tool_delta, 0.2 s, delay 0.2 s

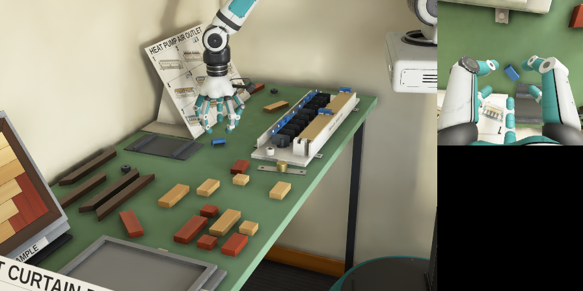R -15 624 1603, 1 100 0, -96 1 -26, 75, tips 0 -46 147, 43 -14 146, 27 36 147, -27 37 147, -43 -14 146. Base. Camera 688, -1 40 92, 100 3 0

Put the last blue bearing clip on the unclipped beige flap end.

R499500517500500500500t500500500i500500500m500500500r500500500l500500500 B500500500
